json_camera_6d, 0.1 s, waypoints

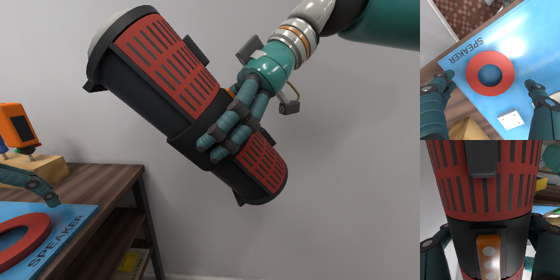R -4 -16 225, -70 69 17, 16 38 -91, 104, tips 0 -61 146, 12 60 147, -12 60 147. L -347 133 224, 1 92 39, -61 32 -73, 124, tips 0 71 145, 12 -70 147, -12 -70 146. Base. Head -9 23. Camera 1078, 0 -92 -39
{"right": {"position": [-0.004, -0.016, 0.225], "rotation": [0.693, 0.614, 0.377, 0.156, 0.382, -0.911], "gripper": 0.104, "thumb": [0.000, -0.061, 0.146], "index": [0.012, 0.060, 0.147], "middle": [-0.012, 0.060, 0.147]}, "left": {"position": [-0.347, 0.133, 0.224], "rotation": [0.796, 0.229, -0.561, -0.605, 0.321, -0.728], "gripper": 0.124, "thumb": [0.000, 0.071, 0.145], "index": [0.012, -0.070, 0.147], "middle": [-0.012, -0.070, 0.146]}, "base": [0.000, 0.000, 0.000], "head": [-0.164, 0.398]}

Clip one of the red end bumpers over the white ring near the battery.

{"right": {"position": [-0.004, -0.019, 0.224], "rotation": [0.694, 0.614, 0.377, 0.156, 0.383, -0.911], "gripper": 0.089, "thumb": [0.000, -0.025, 0.145], "index": [0.012, 0.029, 0.147], "middle": [-0.012, 0.028, 0.147]}, "left": {"position": [-0.347, 0.133, 0.224], "rotation": [0.795, 0.230, -0.562, -0.607, 0.322, -0.727], "gripper": 0.123, "thumb": [0.000, 0.071, 0.145], "index": [0.012, -0.069, 0.147], "middle": [-0.012, -0.070, 0.147]}, "base": [0.000, 0.000, 0.001], "head": [-0.164, 0.395]}
